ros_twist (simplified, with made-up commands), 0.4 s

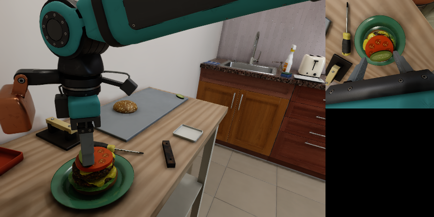R 601 -11 88, 0 0 -100, -69 73 0, 68. Camera 361 264 331, 27 -88 -39, -94 -33 9

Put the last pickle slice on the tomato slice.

twist: {linear: {x: -0.009, y: -0.175, z: 0.041}, angular: {x: 0.00, y: 0.00, z: 0.00}}
gripper: {position: 0.071}
